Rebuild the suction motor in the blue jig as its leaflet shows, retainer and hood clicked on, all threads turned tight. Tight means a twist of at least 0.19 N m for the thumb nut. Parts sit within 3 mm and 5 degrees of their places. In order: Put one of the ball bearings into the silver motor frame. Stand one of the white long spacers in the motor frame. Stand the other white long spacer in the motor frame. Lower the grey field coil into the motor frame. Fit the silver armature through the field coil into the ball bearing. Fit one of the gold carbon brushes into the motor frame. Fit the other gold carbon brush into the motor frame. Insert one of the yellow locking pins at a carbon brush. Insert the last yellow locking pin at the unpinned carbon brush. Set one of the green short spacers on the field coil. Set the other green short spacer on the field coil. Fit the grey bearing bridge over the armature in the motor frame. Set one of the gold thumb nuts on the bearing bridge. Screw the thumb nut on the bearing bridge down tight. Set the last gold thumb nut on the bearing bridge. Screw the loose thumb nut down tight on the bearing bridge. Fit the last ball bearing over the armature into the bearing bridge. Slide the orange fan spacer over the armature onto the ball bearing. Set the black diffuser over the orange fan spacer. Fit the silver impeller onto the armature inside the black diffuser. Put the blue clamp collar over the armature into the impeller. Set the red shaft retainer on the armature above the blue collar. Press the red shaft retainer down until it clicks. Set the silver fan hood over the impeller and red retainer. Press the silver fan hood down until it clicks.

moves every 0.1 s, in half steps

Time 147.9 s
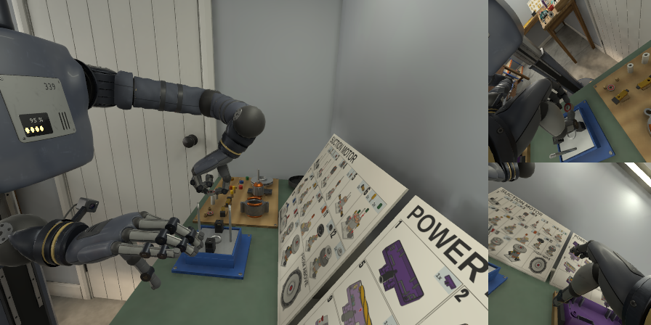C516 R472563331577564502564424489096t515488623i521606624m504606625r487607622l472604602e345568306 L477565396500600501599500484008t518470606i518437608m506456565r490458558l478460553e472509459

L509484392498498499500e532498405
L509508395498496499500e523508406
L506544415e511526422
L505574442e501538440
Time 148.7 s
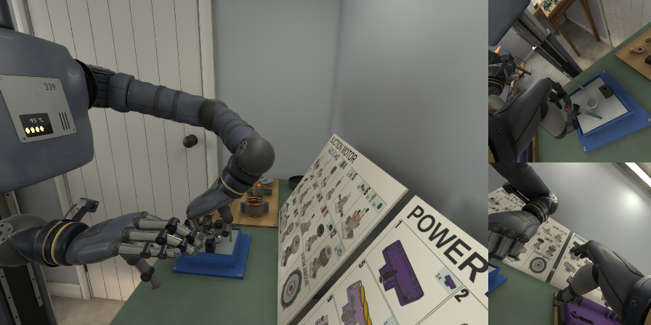C516 R472563331577564502564424489096t515488623i521606624m504606625r487607622l472604602e345568306 L479579370501600500599499486008t517470606i518437608m506456565r490458557l478459552e476517434

hold
L500500500500498500500
hold
hold
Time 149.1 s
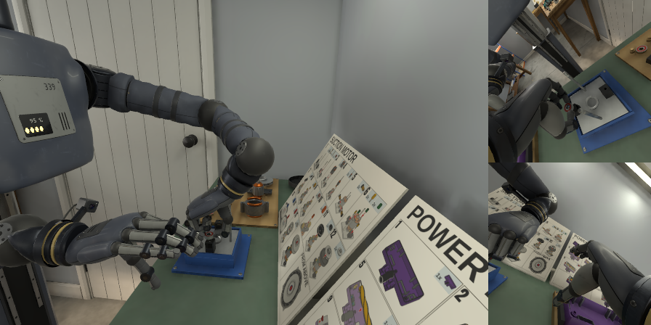C516 R472563331577564502564424489096t515488623i521606624m504606625r487607622l472604602e345568306 L479579370501600500599499486008t517470606i518437608m506456565r490458557l478459552e476517434

L500504503502500501500
L500510503503500505500
L500512503
L502510501
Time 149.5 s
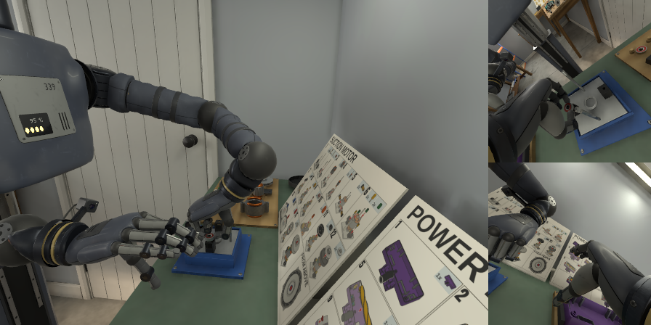C516 R472563331577564502564424489096t515488623i521606624m504606625r487607622l472604602e345568306 L479580371498600502599502486008t517470606i518437608m506456565r490458557l478459552e476518433

L502506501
hold
hold
Lt499498499i501504498
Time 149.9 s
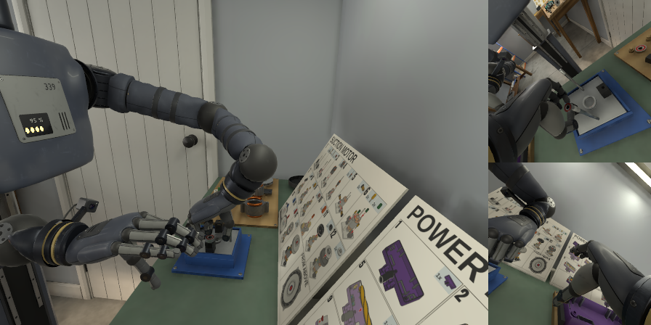C516 R472563331577564502564424489096t515488623i521606624m504606625r487607622l472604602e345568306 L479581371498600502599502486008t517470606i518437608m506456565r490458557l478459552e476519433

Lt500499500i500501500
Lt500501500i500499500
L500498500t500502500i499498500
L500482500t500504501i500496500
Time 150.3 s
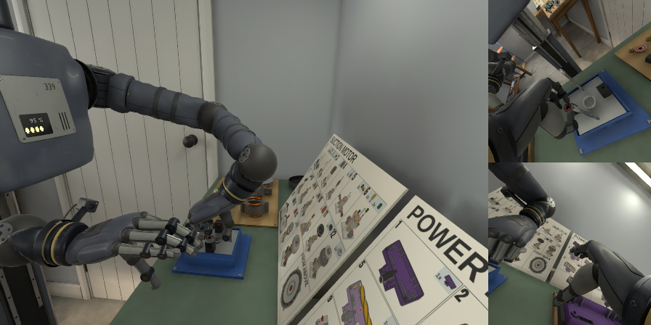C516 R472563331577564502564424489096t515488623i521606624m504606625r487607622l472604602e345568306 L479581371498600502599502486010t517471606i518436608m506456565r490458557l478459552e476519433

L500464500t500505500i500495500m500500501r500500501
L500458500t499510500i499490500m500501505r500502503l501502503
L497462500m500501507r501503504l500501503
L500476500m500500506r501503504
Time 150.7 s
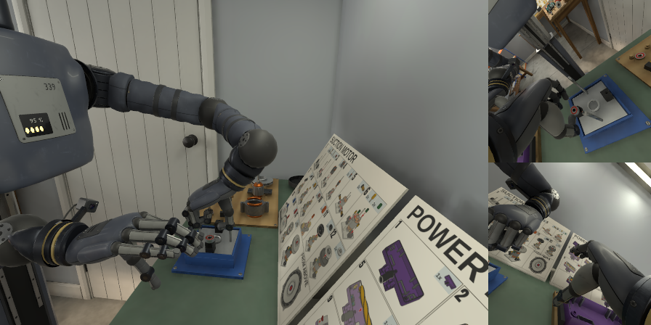C516 R472563331577564502564424489096t515488623i521606624m504606625r487607622l472604602e345568306 L479573371499600502599502486023t516480607i517427608m506457569r490460560l478460555e477515435

L500492500m500500505r500502503l500500502
Lr500500502
Lr500500502l500500502
hold
Lt501502504i500496506m500500505r500500502
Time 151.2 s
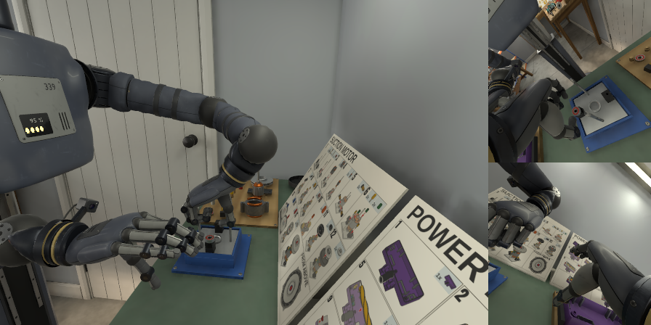C516 R472563331577564502564424489096t515488623i521606624m504606625r487607622l472604602e345568306 L479572371498600502599502486026t516482607i516425608m506457574r490461564l478460557e477515435

Lt502509512i501487514m499496522r500499502l501501502
Lt501520517i504477516m498473544
Lt501526512i505476509m500448544
Lt500521504i505487503m501444527
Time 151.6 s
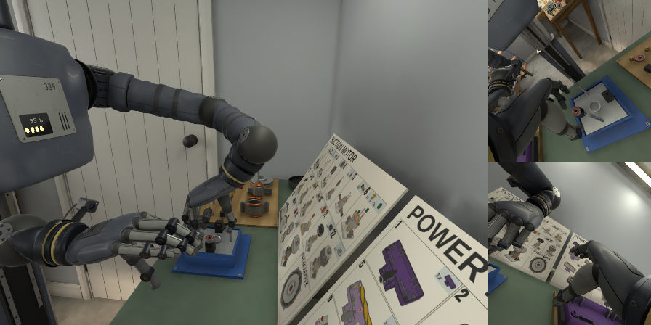C516 R472563331577564502564424489096t515488623i521606624m504606625r487607622l472604602e345568306 L479572371498600502599502486069t518501624i520401625m504433618r490460566l479461559e477515435

Lt498510499i504493499m502462507
Lt497504499m501483500
hold
hold
